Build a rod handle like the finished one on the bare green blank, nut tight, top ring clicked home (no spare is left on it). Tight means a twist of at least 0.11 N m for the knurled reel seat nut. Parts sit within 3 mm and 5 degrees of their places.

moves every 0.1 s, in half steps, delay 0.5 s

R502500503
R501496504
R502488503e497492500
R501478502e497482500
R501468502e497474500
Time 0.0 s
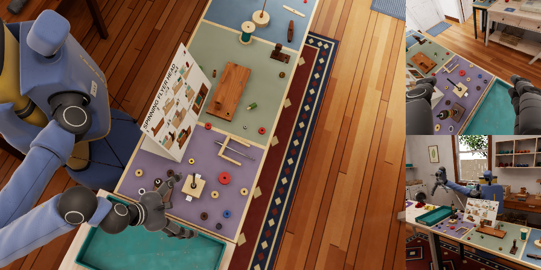C569 R496763291563574524521513403152t500408677i515590678m485590678e350754249

R502462503e497466500
R502452503e498458501
R502448503e498456501
R502450503e498458501
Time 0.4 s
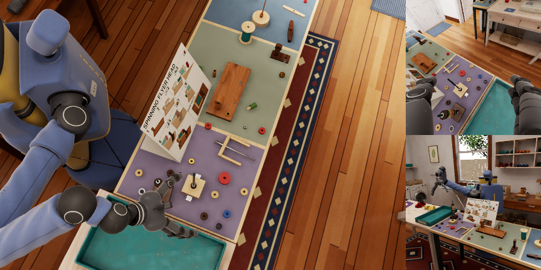C569 R496760291563574524521513403152t500408677i515590678m485590678e350752249

R502460503e497464500
R502464503e497466500
R502460503e497464500
R502460503e497464500
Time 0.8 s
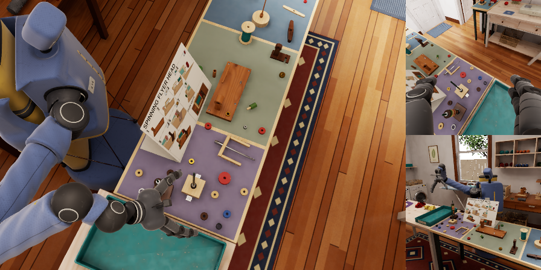C569 R496750291563574524521513403152t500408677i515590678m485590678e350742249

R502464503e496466498
R502456503e497462500
R502454503e497460500
R502458503e497462500
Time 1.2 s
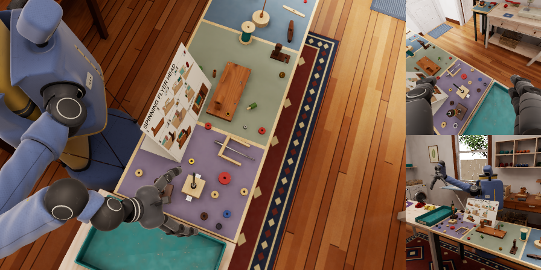C569 R496741291563574524521513403152t500408677i515590678m485590678e350733249

R502462503e496464498
R502456503e497462500
R502458503e497462500
R502458503e497462500
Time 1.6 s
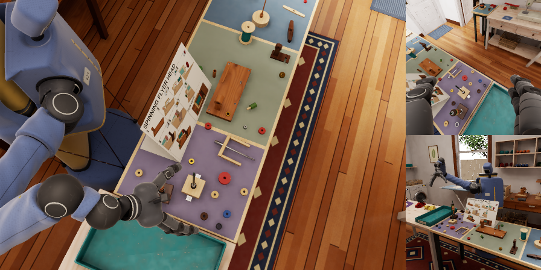C569 R496731291563574524521513403152t500408677i515590678m485590678e350724249

R502456503e497462500
R502458503e496462501
R502458503e496464501
R502460503e497466500
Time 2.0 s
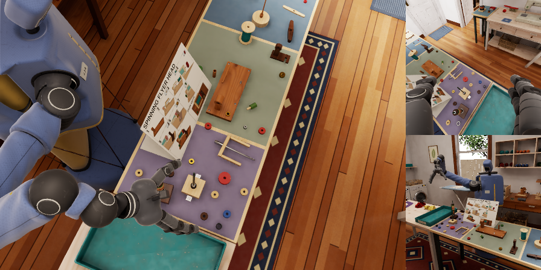C569 R496723291563574524521513403152t500408677i515590678m485590678e350715249

R502462503e496468498
R502464503e496468498
R502470503e495472496
R502480503e495480496
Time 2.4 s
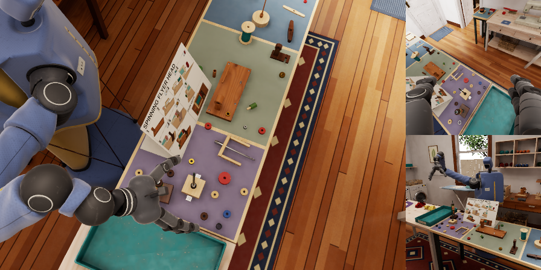C569 R496713291563574524521513403152t500408677i515590678m485590678e350706249

R502488503
hold
hold
hold
